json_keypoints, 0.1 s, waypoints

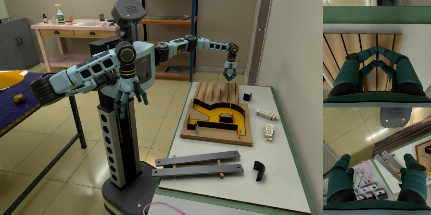R 337 -269 326, 0 0 -100, 0 100 0, 112, tips 19 -66 131, 19 66 131, -19 66 131, -19 -66 131. L 298 728 89, 0 0 -100, 91 42 0, 0, tips 19 8 130, 19 -6 130, -19 -5 131, -19 8 130. Base. Camera 957 -815 794, -56 66 -50, 77 63 -3
{"right": {"points": [337.0, -268.3, 446.0, 336.7, -334.4, 326.1, 336.7, -202.7, 325.9], "thumb": [18.6, -65.9, 131.1], "index": [18.6, 65.7, 131.2], "middle": [-18.6, 65.7, 131.2], "ring": [-18.6, -65.7, 131.2]}, "left": {"points": [298.5, 728.1, 209.4, 307.4, 732.1, 89.4, 289.2, 723.6, 89.4], "thumb": [18.5, 8.0, 130.1], "index": [18.6, -5.7, 130.4], "middle": [-18.6, -5.5, 130.8], "ring": [-18.6, 8.2, 130.2]}, "base": [0.0, 0.0, 0.000]}

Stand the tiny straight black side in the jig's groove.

{"right": {"points": [336.7, -269.2, 445.9, 336.6, -335.1, 325.9, 336.6, -203.4, 325.9]}, "left": {"points": [299.9, 722.2, 251.2, 308.6, 725.9, 131.1, 290.5, 717.4, 131.2], "thumb": [18.5, -2.9, 125.1], "index": [18.6, 12.1, 120.7], "middle": [-18.6, 12.2, 120.9], "ring": [-18.6, -8.6, 121.2]}, "base": [-0.3, 0.3, 0.001]}
